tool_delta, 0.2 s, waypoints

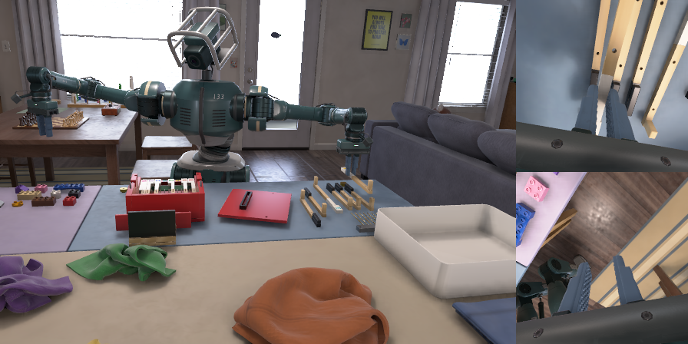R -776 331 1435, 0 100 0, -89 0 47, 28. L 363 421 1391, 1 100 -1, -99 1 -13, 12. Base. Camera 507, 1 30 95, 100 -4 0

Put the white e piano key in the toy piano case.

R500500500501501499500 L509566492499500500488 B500500500
